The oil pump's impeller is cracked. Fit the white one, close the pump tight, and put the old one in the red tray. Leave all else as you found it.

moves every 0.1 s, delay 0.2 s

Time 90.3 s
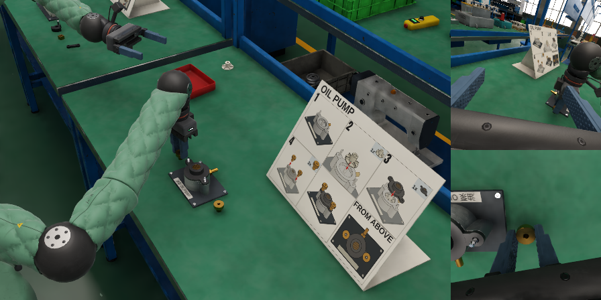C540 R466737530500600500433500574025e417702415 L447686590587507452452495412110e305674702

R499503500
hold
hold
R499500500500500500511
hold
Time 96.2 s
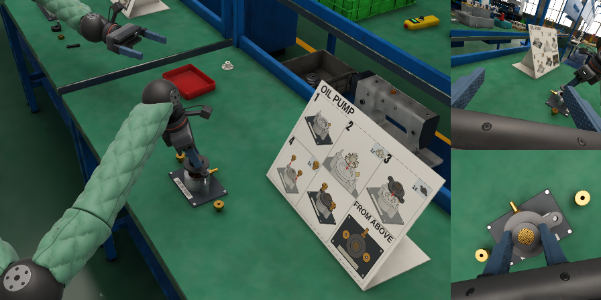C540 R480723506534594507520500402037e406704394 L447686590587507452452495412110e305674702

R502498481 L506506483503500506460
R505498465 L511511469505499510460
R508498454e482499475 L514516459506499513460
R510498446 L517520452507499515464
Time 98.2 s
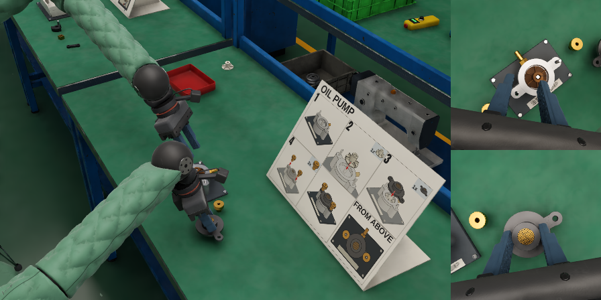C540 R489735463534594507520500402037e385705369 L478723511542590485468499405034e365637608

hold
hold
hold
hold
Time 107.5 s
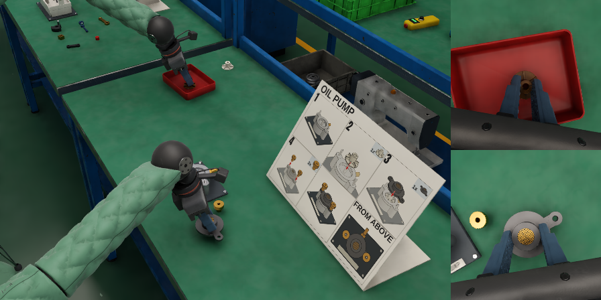C540 R489735463534594507520500402037e385705369 L468739628538592509522500402020e336649672

L499490500
L500482502500500500506e504498495
L505473508500499499500e504496494
L512470516500498499500e507500493
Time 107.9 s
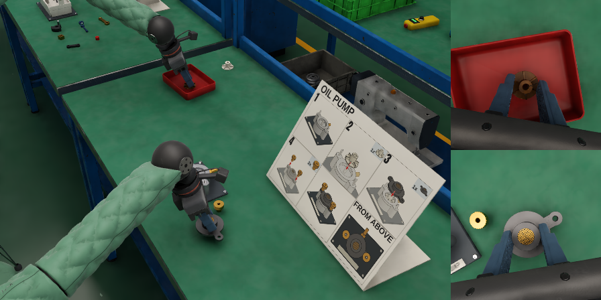C540 R489735463534594507520500402037e385705369 L468739628538592508522500402032e335649672

L521478527500497500500e513510493
R499498501 L529488537500497500500e519519492
L533497541500497500500e523524490
L532499540500497499500e525526488
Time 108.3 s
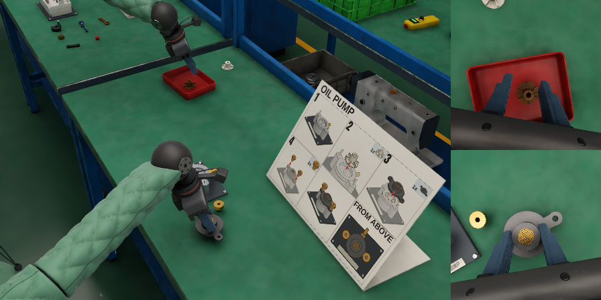C540 R489734463534594507520500402037e385705369 L473728634538592509524500403038e335647671

L533498540501497498500e527527486
L532499540501497498500e528529484
L530502538501497499500e530531481
L525507532500497499500e529531480
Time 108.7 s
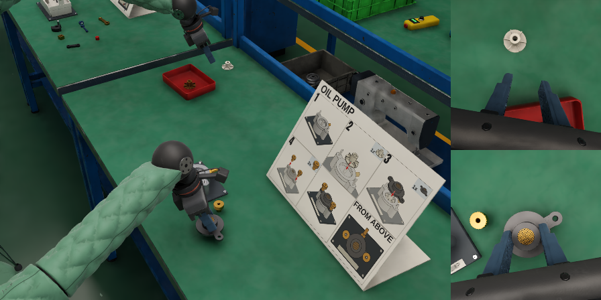C540 R489735464534594507520500402037e384705369 L487728651538592511528500404038e342655668

L517511522e523528484
L509512513
L502507505501499499500
hold
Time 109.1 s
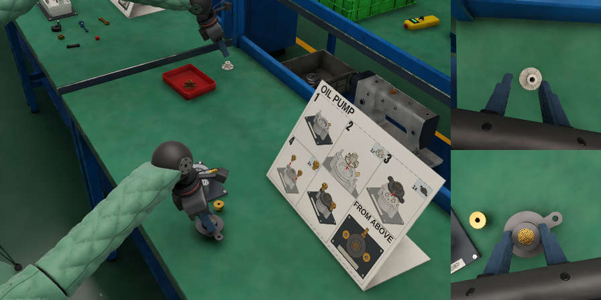C540 R489735463534594507520500402037e384705369 L498731664538592512532499405038e350663663

hold
hold
L501500494
L503502487
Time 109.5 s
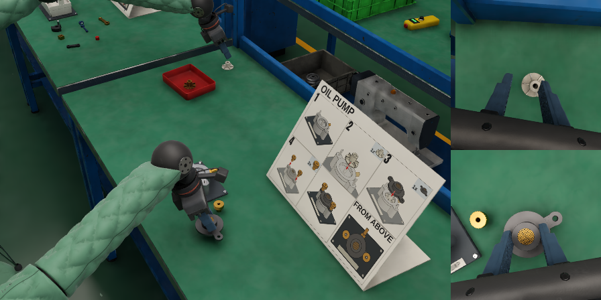C540 R489734463534594507520500402037e384705369 L499733665538591513532500405038e351665663

L503508487
L501514493
L499515499
L499511500
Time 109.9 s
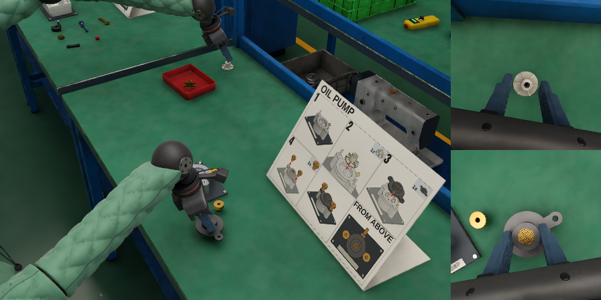C540 R489735463534594507520500402037e384705369 L501735661538591513532500405038e353666662

hold
L498500500
L498498500
L498499500500500500462
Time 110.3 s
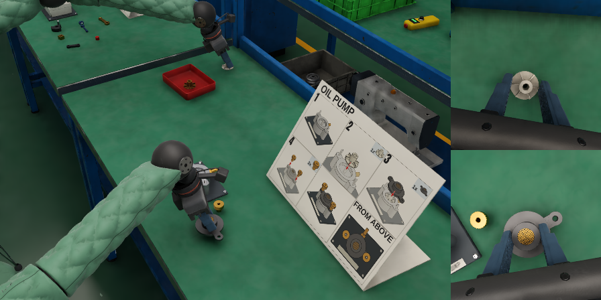C540 R489735464534594507520500402037e384705369 L501740661538591513532500405038e353669662

hold
hold
hold
hold
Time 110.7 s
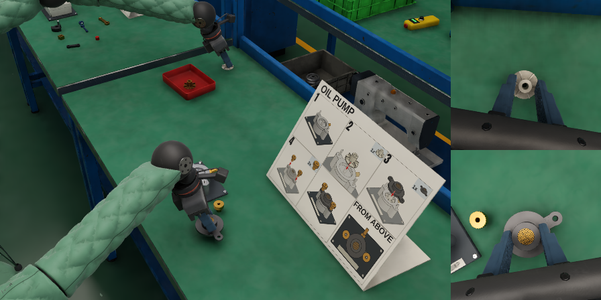C540 R489735463534594507520500402037e384705369 L501740661538591513532500405016e353669662

hold
L498496501
L498492501e509504490
L499487501
L499482500
L498481500
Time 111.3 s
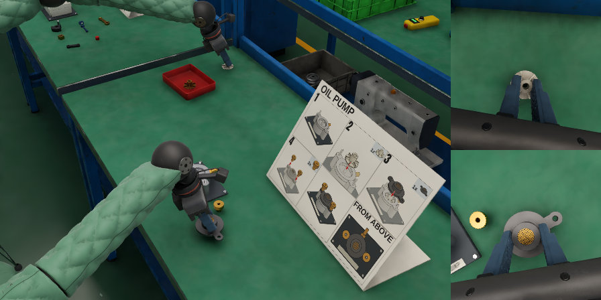C540 R489735463534594507520500402037e384705369 L501740661538591513532500405016e353668662

L498482500
L498487500
hold
hold
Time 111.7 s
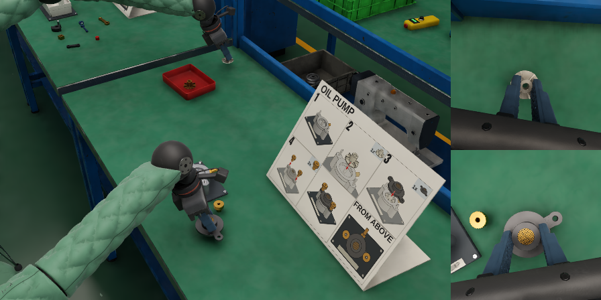C540 R489735463534594507520500402037e384705369 L501733661538591513532500405016e353665661

hold
L499490501
L498480499e508500489
L496471488500502500500e506493488
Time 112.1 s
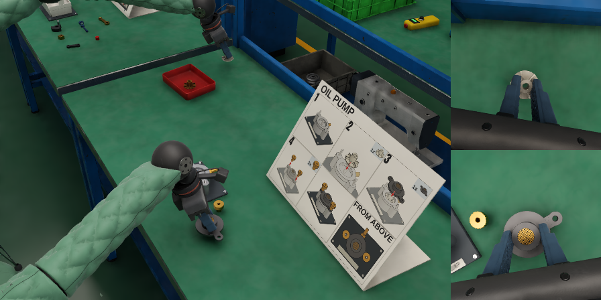C540 R489735463534594507520500402037e384705369 L501732661538591513532500405016e353665661

L494469475500503500500e506491487
L493478461500505500500e507493487
L492491452500506501500e508497486
L491499447500506501500e510498485
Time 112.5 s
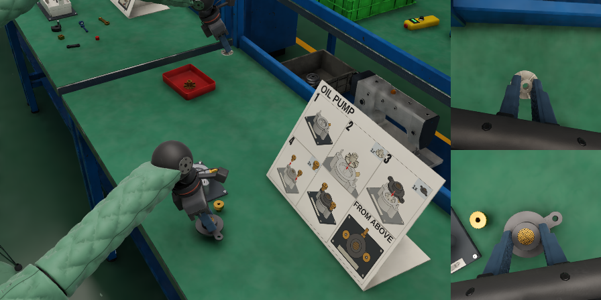C540 R489735463534594507520500402037e384705369 L500722656539591512530500405016e351659660

L490499446500506501500e510499485
L490498446499507500500e511499485
L490498445499507500500e512500483
L490498445499507501500e513501481
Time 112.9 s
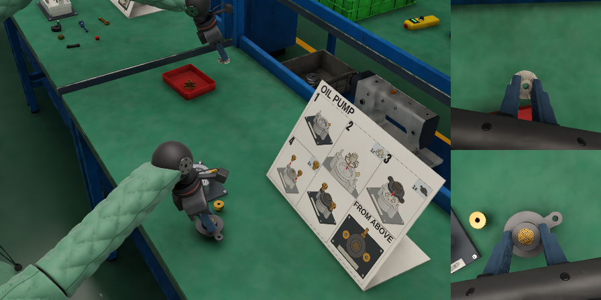C540 R489735463534594507520500402037e384705369 L497721635539592510522501403016e351654656

L491498445500507501500e514501479
L491498445500507500500e515501479
L490499445500506500500e514501478
L490498446499506500500e515503478
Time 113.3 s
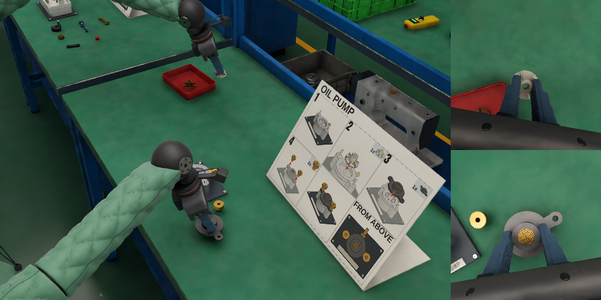C540 R489735463534594507520500402037e384705369 L494720612539592505512500401016e353650651

L491498446499507500500e515503476
L491498446499507500500e516504475
L490499446500507500500e516505474
L490498446500507500500e517506473
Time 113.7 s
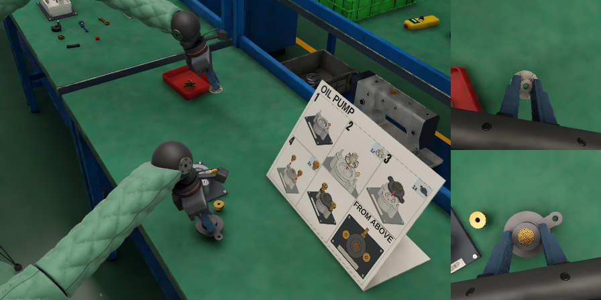C540 R489735463534594507520500402037e385705369 L491720590539592501503500400016e356647644

L490499446500506500500e516506472
L491498445499506500500e517506470
L491498445499507500500e516506469
L491497447500507499500e516507469
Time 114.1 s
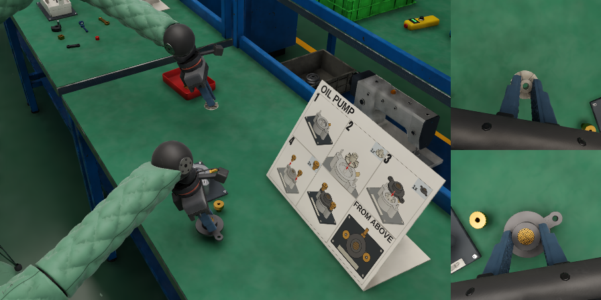C540 R489735463534594507520500402037e385705369 L488721567539592498494500400016e360645635

L490498447500507499500e516508468
L490498445500507499500e516508466
L490498445499507499500e516509465
L491498447499506499500e515510465
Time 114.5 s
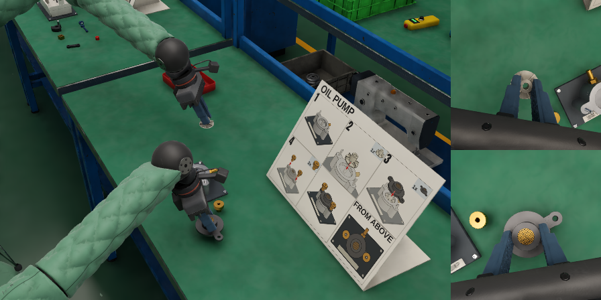C540 R489735463534594507520500402037e385705369 L485721545539592494484500401016e364644625

L491498447499506499500e515511464
L491499448500506499500e514512463
L491500453500506499500e513512465
L493505467
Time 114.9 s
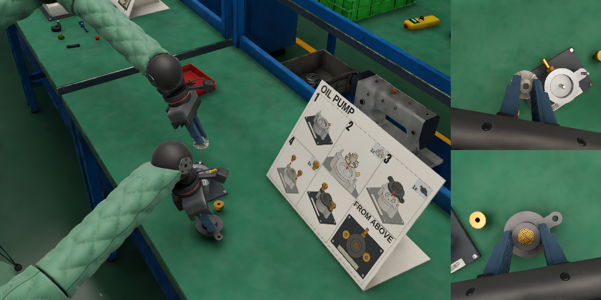C540 R489735463534594507520500402037e385705369 L482721522539592490475500403016e368644612

L495507481499502500500
L497505493
L498501499500501500500
hold
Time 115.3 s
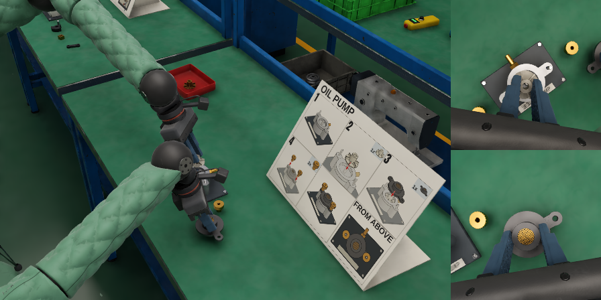C540 R489735463534594507520500402037e385705369 L480723507539591488470500405016e371646604

hold
L499498500
hold
L499501501
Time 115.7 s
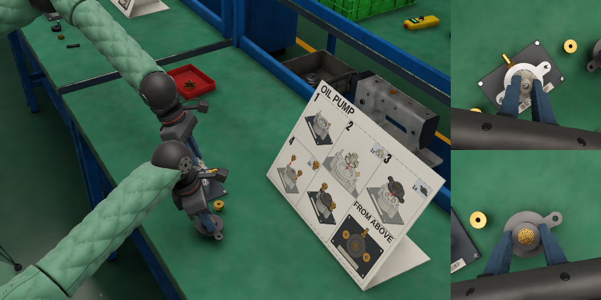C540 R489735463534594507520500402037e385705369 L480723506538591487469500405016e371647603

L499506501
L499509501
L498508500
L498506500
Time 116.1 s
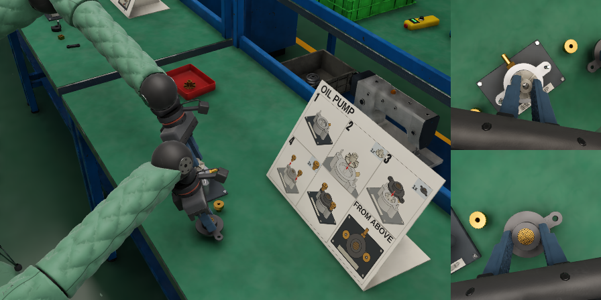C540 R489735463534594507520500402037e385705369 L480725506538591487469500405016e372647603

L498506501
L499506501e505510492
L499505501
L499505501
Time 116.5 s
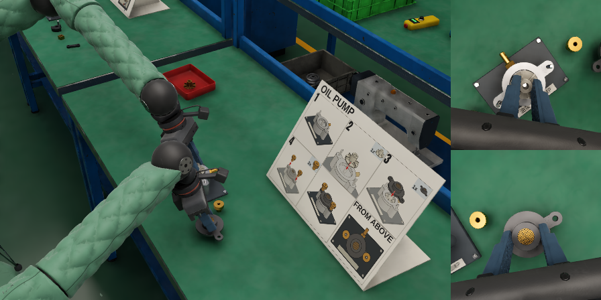C540 R489735463534594507520500402037e385705369 L480729506538591487469500405016e372649603

L499505501
L499504501
L499501501
hold
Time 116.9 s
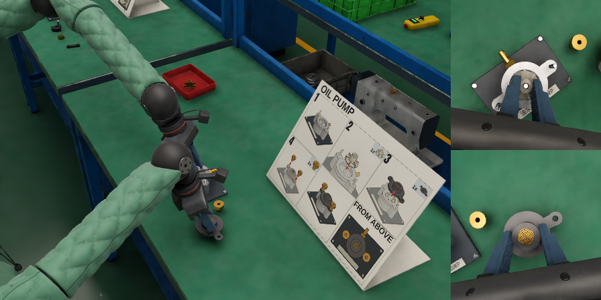C540 R489735463534594507520500402037e385705369 L480732506538591487469500405016e373650603

hold
L499500501500500500516
hold
hold
hold
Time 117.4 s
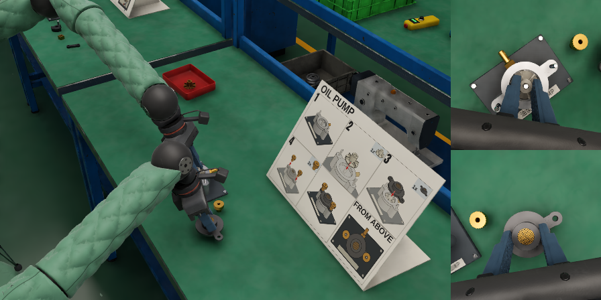C540 R489735463534594507520500402037e385705369 L480732506539591488469500405019e373650603

L498494500
L498485500
L495472501e499496496
L490460504e495488500
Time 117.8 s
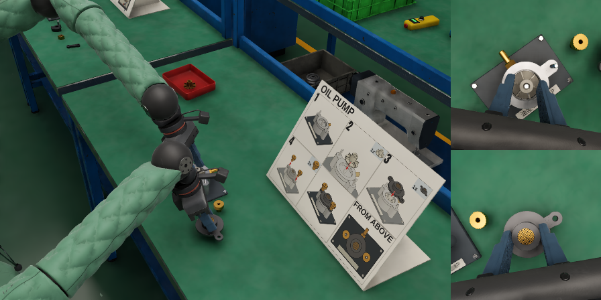C540 R489735463534594507520500402037e385705369 L480731506538592487469500405032e373650603

R498492501 L477460508e490481509
R498484501 L460473514500500501500e487480520
R497475508 L448487517501500502500e485482526
R495469520 L444492519501500502500e483482527
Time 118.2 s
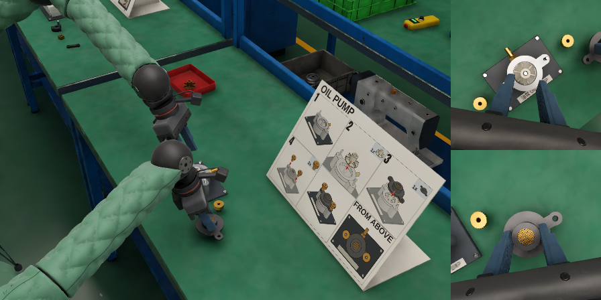C540 R489733463534594507520500402037e385705369 L474718508539591488469500405032e369642606

R492474535 L443494519501500503500e482484526
R490486547 L444495519e482485525
R488497553 L444495519500500503500e481486525
R488499554 L445495518e481487524
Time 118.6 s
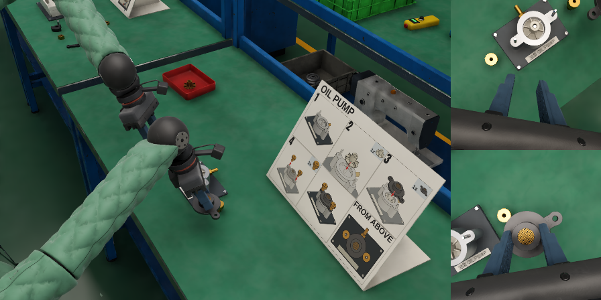C540 R487723473534594507520500402037e389703374 L451715516536592489469500405032e359631619

R488500553 L445495518501500502500e482489523
R488499553 L446494517501500502500e482489522
R489499545 L454496515501500503500e485492517
R492498531 L467497511
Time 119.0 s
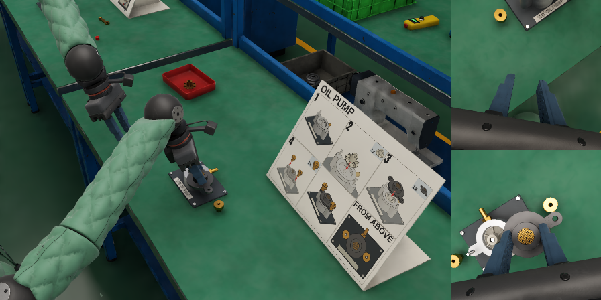C540 R482724495534594507520500402037e399703385 L429713523534593489469500405032e348622630

R495499518 L480498506
R498498507 L491498502
hold
hold
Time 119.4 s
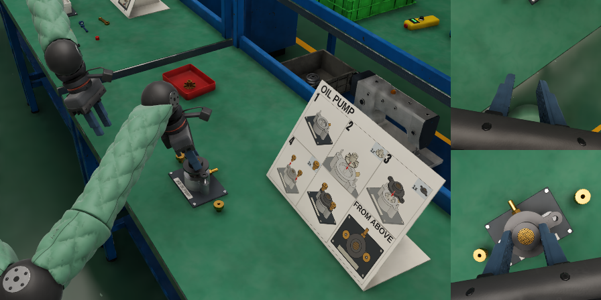C540 R479724506534594507520500402037e405703394 L417712526533594490469500405032e341618636

L498499501
hold
hold
R499498501
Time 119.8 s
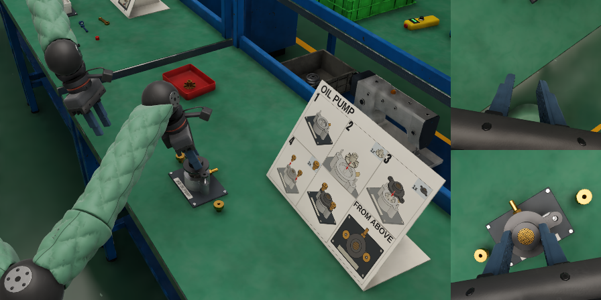C540 R480724507534594507520500402037e406703394 L417712527532594490469500405032e341618636

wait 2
L498498501
hold
R498498501
R498501501
R498505500
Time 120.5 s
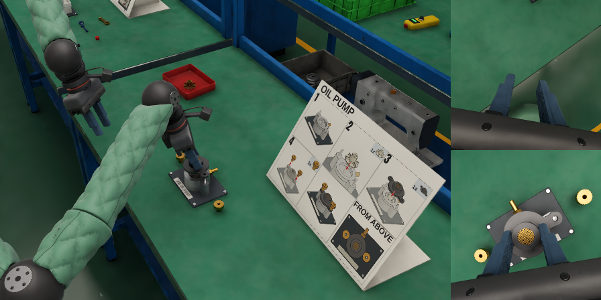C540 R480724507534594507520500402037e406703394 L417712527532594490469500405032e341618637

R499507500
R499506500
R498506501
R498506501
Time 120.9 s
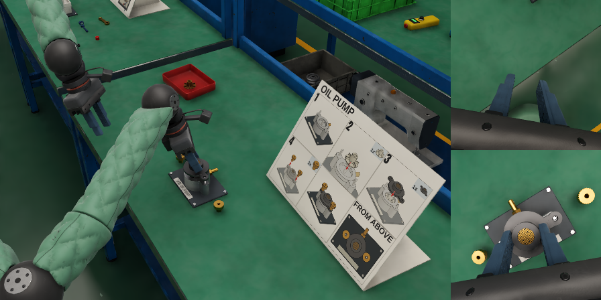C540 R480727507534594507520500402037e405704394 L417712527532594490469500405032e341618637

R498506501
R499506500
hold
hold
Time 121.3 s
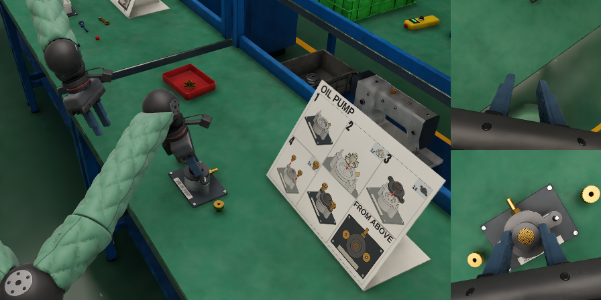C540 R479730507534594507520500402037e405706393 L417712527532594490469500405032e341618637

R499501500500500500513
hold
hold
hold
R498494501499499500500
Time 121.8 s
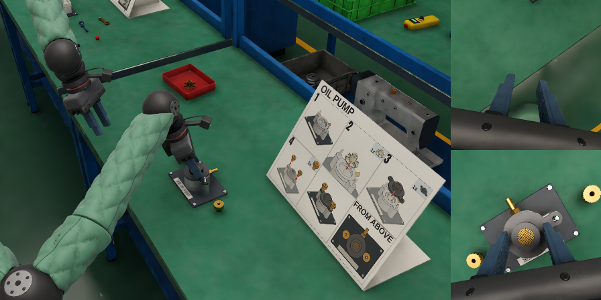C540 R479731507534594507520500402050e405706393 L417712527532594490469500405032e341618637

R498486501498497500500
R498480502495487500500
R497479504490471501500
R495482506486459501490
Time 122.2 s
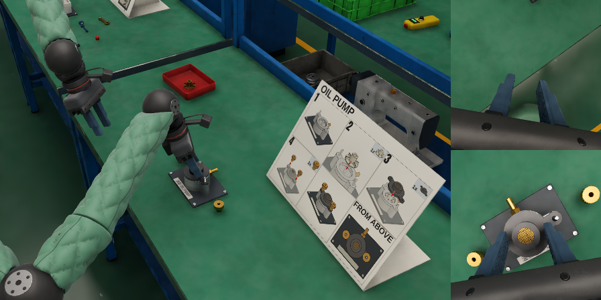C540 R479729507534594507522499402050e405705394 L417712527532594490469500405032e341618637

R493487509484453502500
R492493511484451502500e509493513
R492496513485451502500e508493514 Le506504498
R493497513486450502500e508494514
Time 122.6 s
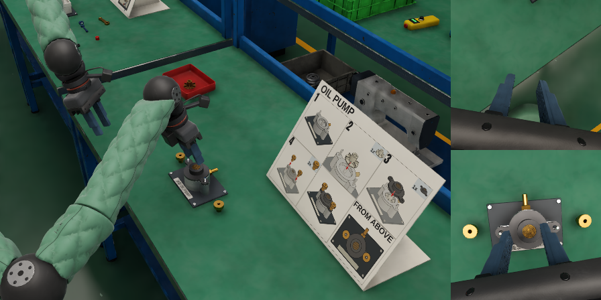C540 R478722509529595506567484427040e407702397 L417712527532594490469500405032e341618637

R492498512487450502500
R492497513487449502500
R492497513488450503500
R491498514489449503500
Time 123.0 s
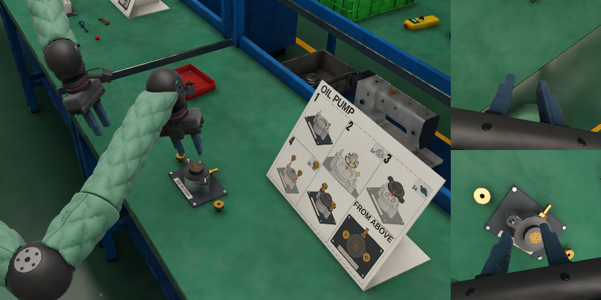C540 R475722514522597505597478493040e410698401 L417713527532594490469500405032e341619636

R492499513491450503500
R491499513491450503500e508499515
R492499513492449504500e508497516
R492498513493448504500
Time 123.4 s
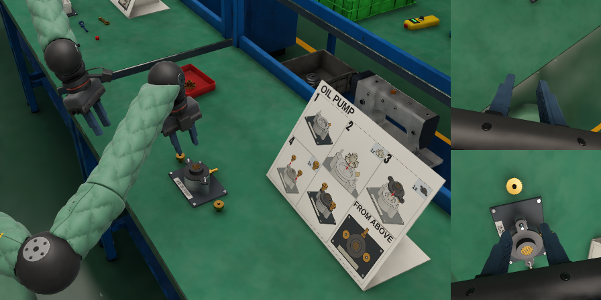C540 R472722519516599503578485561040e412697406 L417712527532594490469500405032e340619636

R492500513494449504500
R491500514495448504500
R491504513495448504500
R492511512496451504500
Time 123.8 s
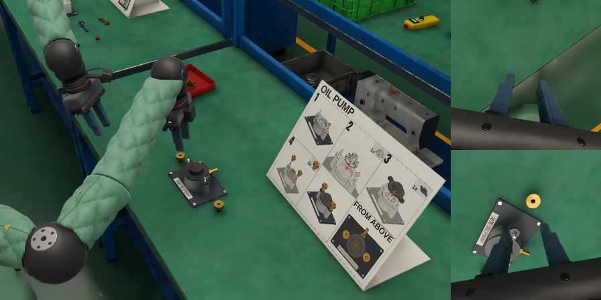C540 R469722524509600502517497598040e415696411 L417712527532594490469500405032e341618636

R493520511497455504500e506509513
R495524508499464503500
R497521504500478502500
R498515502500490501500
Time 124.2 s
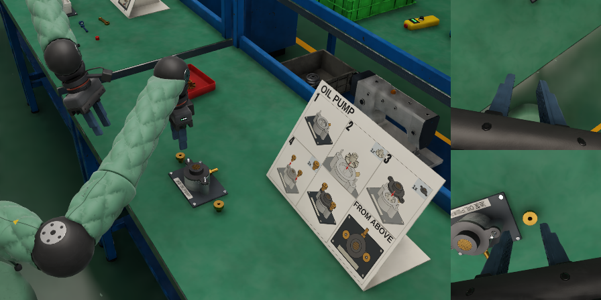C540 R467727529502600500450501587040e417698416 L417712527532594490469500405032e341618636

R498507501
hold
hold
hold
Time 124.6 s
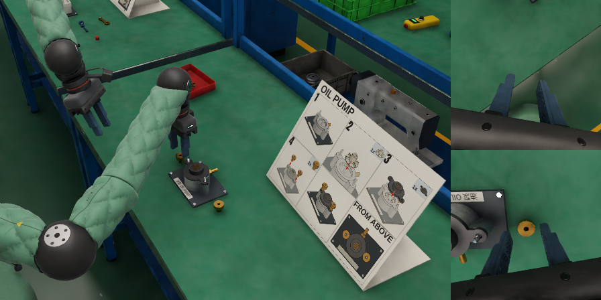C540 R466734530500600500433500574040e417701416 L417712527532594490469500405032e341618636

R499504501
R500509501
R500512501
R499510501500499500500
